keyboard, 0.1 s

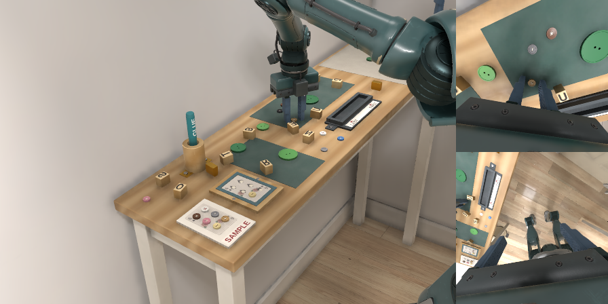R 477 330 1034, 0 100 0, 100 0 2, 110. L 133 614 1136, 0 100 0, 95 0 32, 28. Base. Camera 1508, -3 53 85, 100 6 0

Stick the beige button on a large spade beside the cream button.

L> r1
